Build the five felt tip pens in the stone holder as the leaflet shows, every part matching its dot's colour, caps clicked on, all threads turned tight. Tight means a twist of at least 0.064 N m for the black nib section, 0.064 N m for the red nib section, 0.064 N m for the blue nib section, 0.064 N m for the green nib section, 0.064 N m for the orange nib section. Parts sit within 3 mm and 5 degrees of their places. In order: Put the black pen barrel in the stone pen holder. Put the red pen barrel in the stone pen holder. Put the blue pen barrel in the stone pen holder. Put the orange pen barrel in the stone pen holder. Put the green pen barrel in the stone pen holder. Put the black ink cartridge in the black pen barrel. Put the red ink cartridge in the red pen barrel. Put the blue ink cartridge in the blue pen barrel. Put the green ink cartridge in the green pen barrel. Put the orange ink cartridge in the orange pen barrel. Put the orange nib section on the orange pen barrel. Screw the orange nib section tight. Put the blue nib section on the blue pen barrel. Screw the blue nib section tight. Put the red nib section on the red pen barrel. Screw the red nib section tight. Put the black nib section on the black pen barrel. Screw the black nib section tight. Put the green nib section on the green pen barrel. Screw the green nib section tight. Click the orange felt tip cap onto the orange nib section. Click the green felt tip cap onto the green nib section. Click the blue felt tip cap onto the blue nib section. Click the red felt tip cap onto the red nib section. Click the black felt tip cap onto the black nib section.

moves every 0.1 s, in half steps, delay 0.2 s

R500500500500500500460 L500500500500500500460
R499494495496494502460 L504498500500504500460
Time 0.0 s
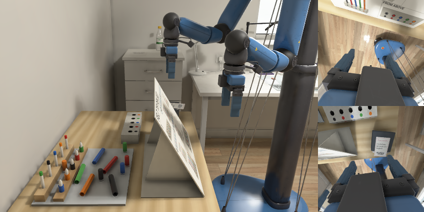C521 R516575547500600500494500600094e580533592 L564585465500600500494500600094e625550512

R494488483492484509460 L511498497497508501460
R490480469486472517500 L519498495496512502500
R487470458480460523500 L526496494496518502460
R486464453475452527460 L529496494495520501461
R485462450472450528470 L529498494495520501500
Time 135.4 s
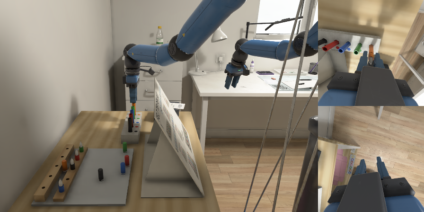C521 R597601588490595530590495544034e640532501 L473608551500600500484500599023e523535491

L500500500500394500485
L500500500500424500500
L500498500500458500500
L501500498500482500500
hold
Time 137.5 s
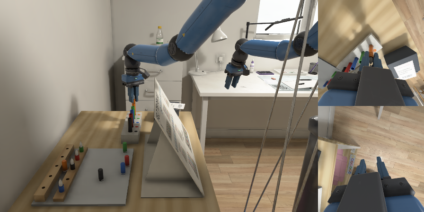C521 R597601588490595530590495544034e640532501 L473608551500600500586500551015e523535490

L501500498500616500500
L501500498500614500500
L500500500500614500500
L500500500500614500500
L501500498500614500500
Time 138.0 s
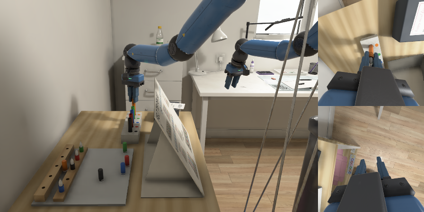C521 R597601588490595530590495544034e640532501 L473608551500600500578500437015e523535491

L501500498500616500500
L500500500500616500500
L500500500500614500500
L500500500500606500510
L501500498500566500508
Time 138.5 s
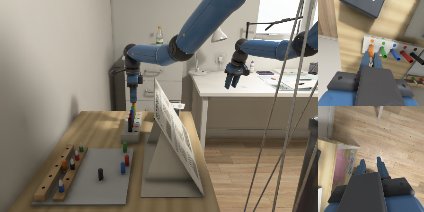C521 R597601588490595530590495544034e640532501 L473608551500600500490500401015e523535491

hold
hold
hold
L500498500500500500500
L499498502500492500500
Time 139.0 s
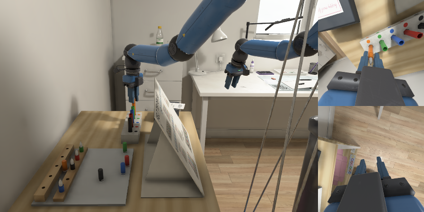C521 R597601588490595530590495544034e640532501 L473608551500600500443500418025e524535490

L500498500500452500500
L500500500500410500500
L500500500500392500500
L500498500500388500500
L501498498500388500500
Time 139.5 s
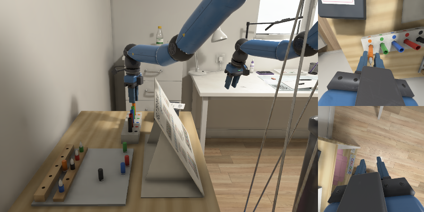C521 R597601588490595530590495544034e640532501 L473608551500600500485500401023e523535491

L501500498500388500500
L500500500500388500500
L500500500500388500500
L500498500500388500500
L500498500500388500500
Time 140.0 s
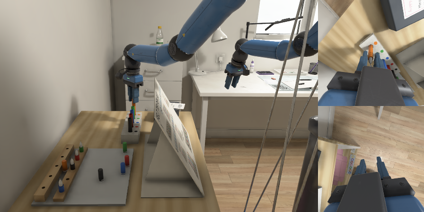C521 R597601588490595530590495544034e640532501 L473608551500600500573500432023e523535491

L500500500500388500500
L500500500500388500500
L501498498500388500500
L501498498500388500500
L500500500500388500500
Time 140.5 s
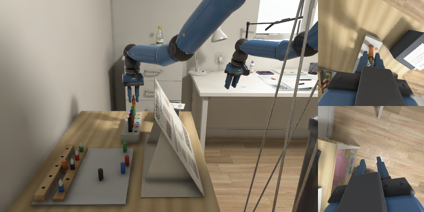C521 R597601588490595530590495544034e640532501 L473608551500600500595500532023e523535491

L500500500500388500500
L500498500500388500500
L500500500500388500500
L500500500500388500500
L501500498500388500500
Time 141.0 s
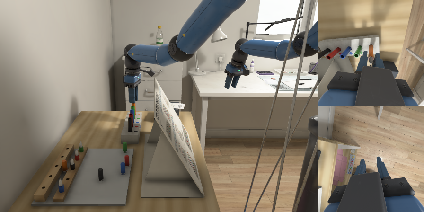C521 R597601588490595530590495544034e640532501 L473608551500600500506500600023e523535491

L501498498500388500500
L501498498500394500485
L500500500500424500500
L500500500500458500500
L500498500500482500500
